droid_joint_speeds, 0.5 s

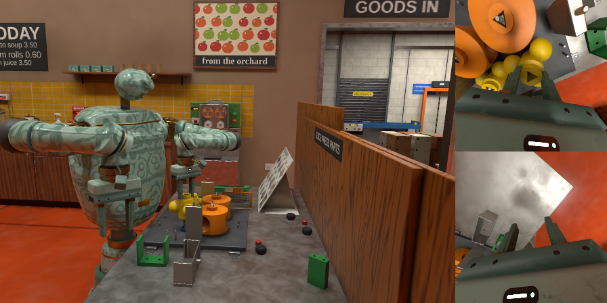R joints 113 56 -108 80 -115 109 2, 521 -405 1100, 0 -1 -100, -25 -97 1, 54. L joints 88 23 -85 123 -134 117 46, 335 49 1034, 0 0 -100, -23 -97 0, 41. Torso joints 374. Base. Camera 1160 -867 1418, -56 81 -17, 82 57 2

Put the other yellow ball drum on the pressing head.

[0.00, 0.00, 0.00, 0.00, 0.00, 0.00, 0.00, 0.51, -0.16, 0.01, -0.09, -0.03, -0.16, -0.09, 0.01, 0.72, -0.001, 0.000, 0.000, 0.000]
